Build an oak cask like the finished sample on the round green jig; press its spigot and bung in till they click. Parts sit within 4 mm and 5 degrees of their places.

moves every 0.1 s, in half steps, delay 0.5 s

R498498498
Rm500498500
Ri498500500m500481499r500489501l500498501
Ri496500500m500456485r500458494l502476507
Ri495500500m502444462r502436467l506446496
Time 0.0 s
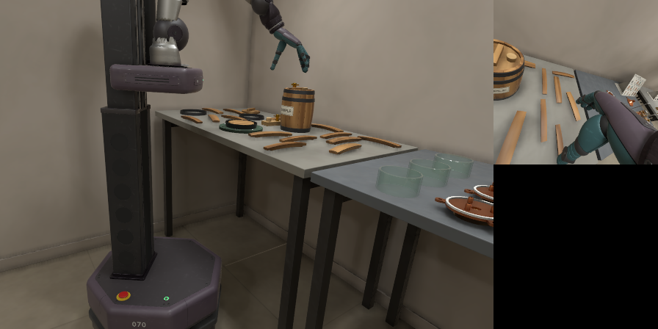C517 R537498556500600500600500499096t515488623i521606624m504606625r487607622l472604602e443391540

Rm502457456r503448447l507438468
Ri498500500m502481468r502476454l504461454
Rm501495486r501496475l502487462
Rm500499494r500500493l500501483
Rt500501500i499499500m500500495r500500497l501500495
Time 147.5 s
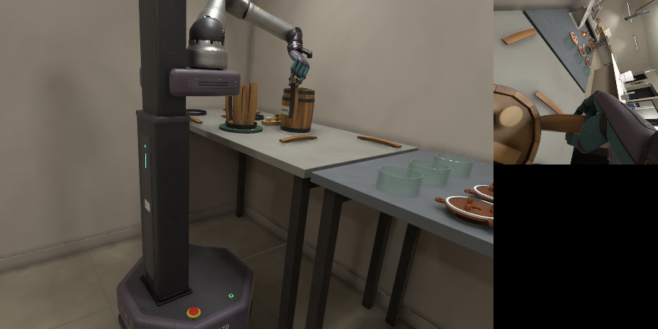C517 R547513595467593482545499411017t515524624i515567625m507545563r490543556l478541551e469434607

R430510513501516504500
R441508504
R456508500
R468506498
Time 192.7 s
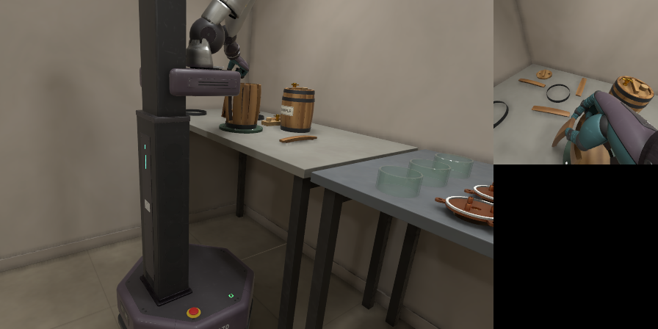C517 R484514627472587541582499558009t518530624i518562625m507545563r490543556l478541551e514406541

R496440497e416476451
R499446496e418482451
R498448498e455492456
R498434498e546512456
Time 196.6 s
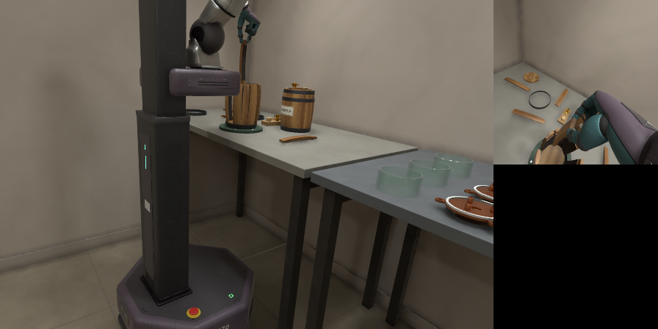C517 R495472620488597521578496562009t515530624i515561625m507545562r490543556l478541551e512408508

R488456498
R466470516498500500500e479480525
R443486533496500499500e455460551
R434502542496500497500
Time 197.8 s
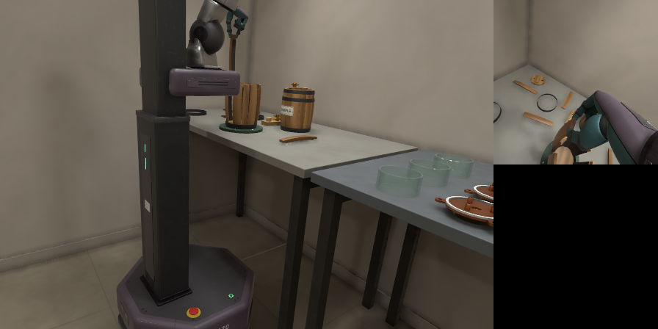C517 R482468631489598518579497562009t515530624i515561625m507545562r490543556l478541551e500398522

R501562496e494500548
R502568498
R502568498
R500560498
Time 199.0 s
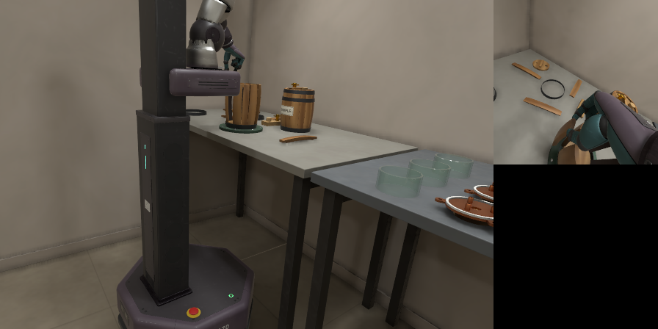C517 R481508631489598518578497562009t515530624i515561625m507545562r490543556l478541551e493396546

hold
R503498496
hold
R501498496
hold
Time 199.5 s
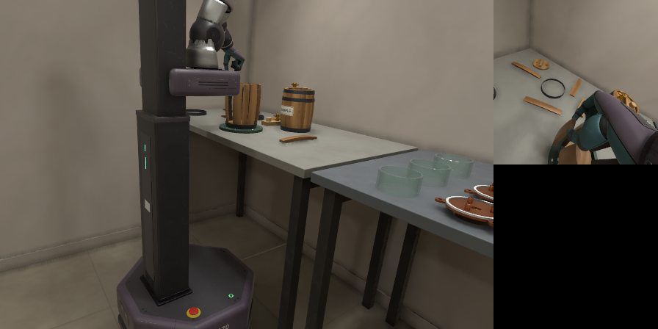C517 R481509631489598518578497562009t515530624i515561625m507545562r490543556l478541551e494397547

hold
R510500483502502502500
R520502470502506502500
R525504463502506502500
R523504467502506502500
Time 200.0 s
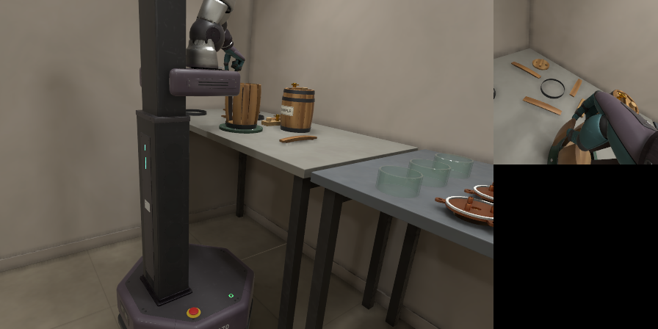C517 R482509631489598518578497562009t515530624i515561625m507545562r490543556l478541551e494397547

R518502474
R513502479502504502500
R512502483
R513506481504502503500
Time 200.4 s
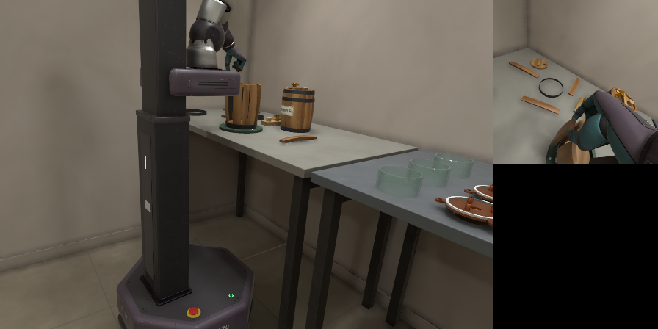C517 R484510628489597519580497560009t515530624i515561625m507545562r490543556l478541551e492396545

R513506481506500503500
R510506483505500505500
R506506489
R503506492502500502500
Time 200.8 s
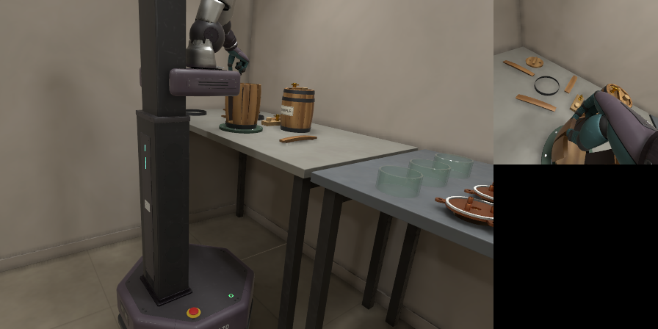C517 R487510624488597520581498558009t515530624i515561625m507545562r490543556l478541551e489394541

R501510496
R501514496
R500514498
hold
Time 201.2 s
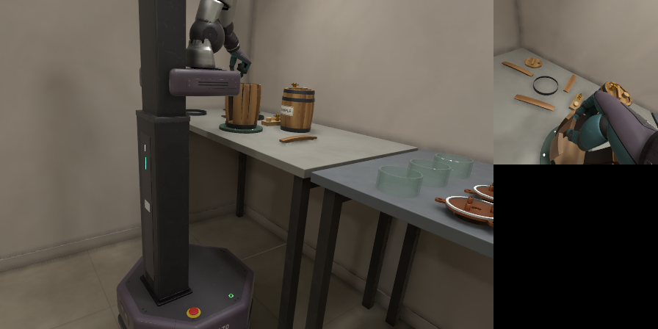C517 R489512621486596523582498558009t515530624i515561625m507545562r490543556l478541551e488394539

hold
hold
R501502496
R501506496
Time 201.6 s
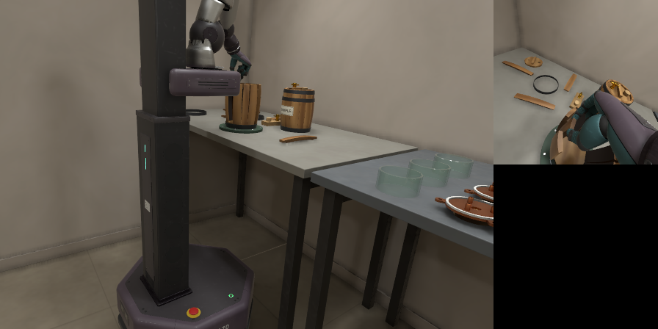C517 R489514621486596524581498558009t515530624i515561625m507545562r490543556l478541551e491395540

R501512496
R500518498
R500516498
R500510498t500520494i504479492
hold
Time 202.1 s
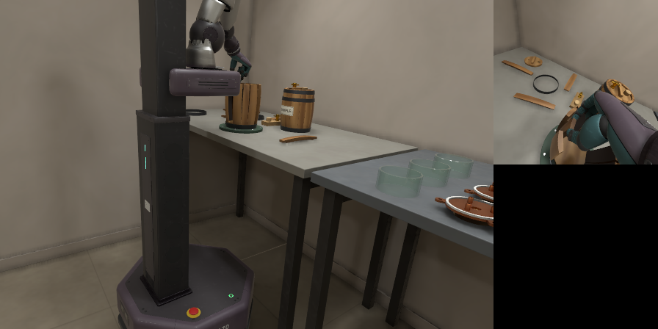C517 R489515621486596524581498558009t515530624i515561625m507545562r490543556l478541551e493395541

hold
Rt500515495i502484494
R501496496t500505499i500495499
R503476492t500499500i499501500
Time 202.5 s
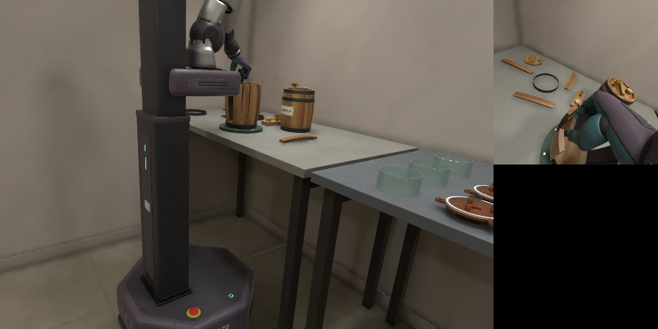C517 R489517621486596523581498558009t515530624i515561625m507545562r490543556l478541551e498398544

R505454491t500497500i500504500
R505440491t500496500i500505500
R501440494t501487500i500514500m500499505r500498503l500500503
R500460498t501490500i500512500m500499506r500497504l500499503
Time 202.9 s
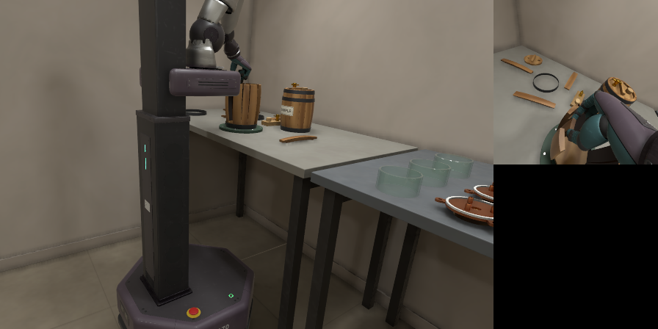C517 R489518621486596524581498558009t515529624i516561625m507545562r490543556l478541551e498398544

R500480500m499500506r500498506l501498506
Rm499500506l500499504
Rm499500505r500500503l500500503
Rm500499504r500500502l500500502
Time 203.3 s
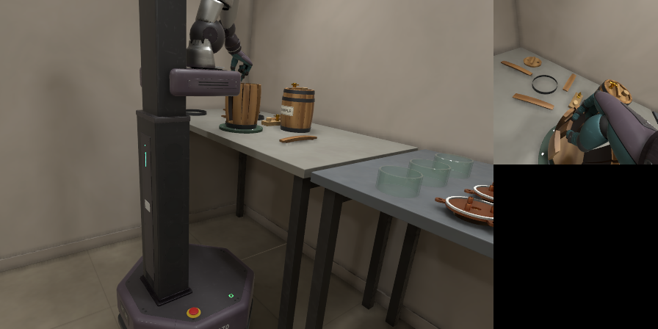C517 R490512620486596523582498558014t514526624i515565625m507545563r490543556l478541551e485393537

Rr500500502
Rm500500501r500500502 B501505500
Rm500500501r500500502l500500501 B502513500
B503523500
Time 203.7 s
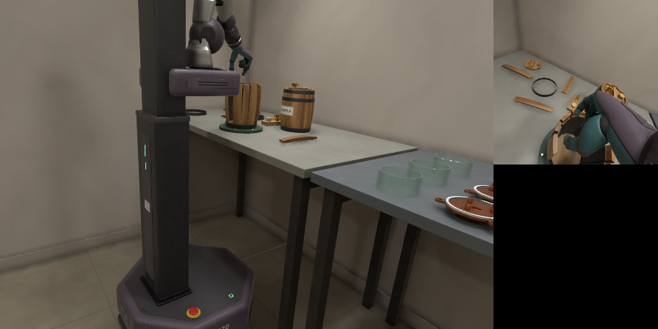C517 R490507620486596524581498558029t515517624i515577625m506544570r490540562l479540556e472390533

B504532500
Rl501500501 B505540500
B506547500
B507553500
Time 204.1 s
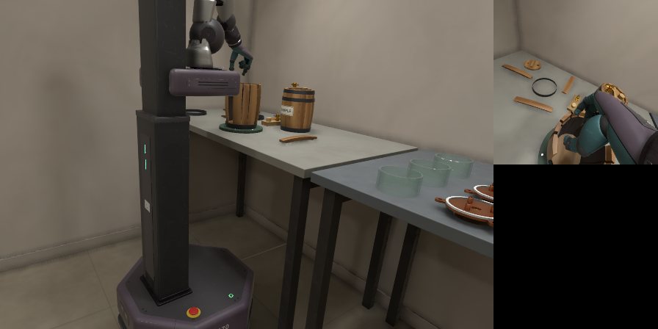C517 R490506620486596524581498558029t515516624i515577625m506543573r490540564l478540558e472390533

B508558500
B509562500
B509566500
B509568500
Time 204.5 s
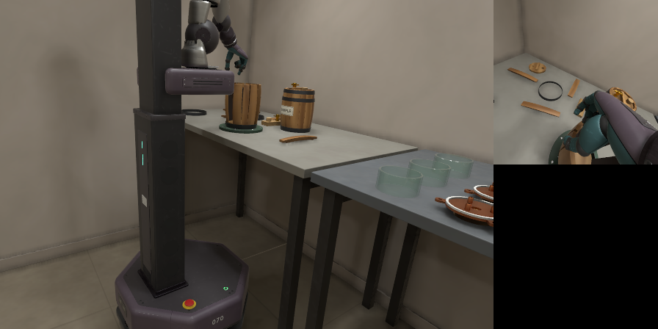C517 R483506631486596524581498558029t515516624i515577625m506543574r490540566l478540559e465390545

B509568500
B509567500
B509564500
B509561500
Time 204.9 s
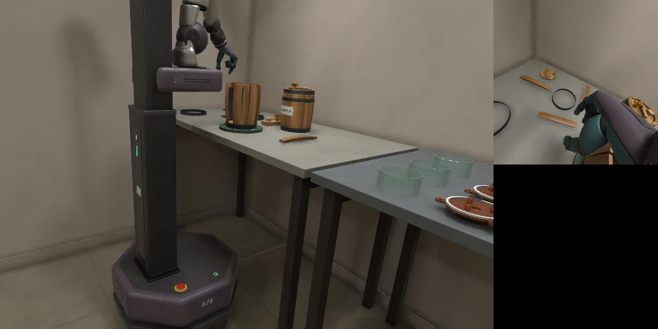C517 R471506654486596524581498558029t515516624i515577625m506543574r490540566l479540559e453390567

B508557500
B507552500
B506545500
B505537500
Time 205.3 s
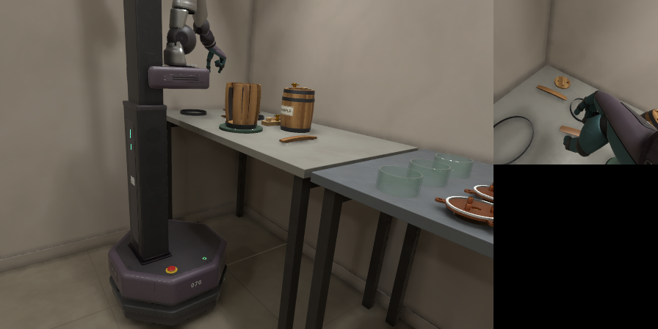C517 R456507681486596523581498558029t515516624i515577625m506543574r490540566l479540559e439390594

B504528500
B502520500
B501511500
hold
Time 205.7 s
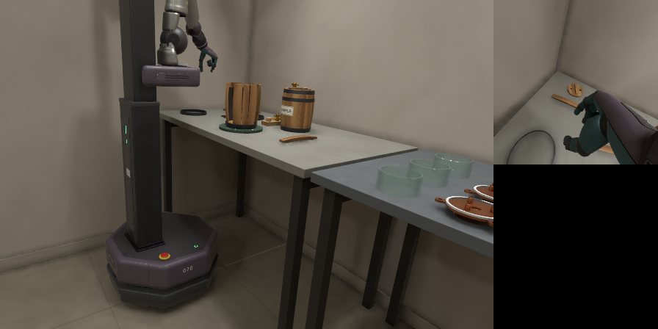C517 R444507703486596523581498558029t515516624i515577625m506543574r490540566l479540559e426390616

hold
R501484496t500495500i500505500 B500500500
R498470498498500500500t500493500i500508500
R498458500
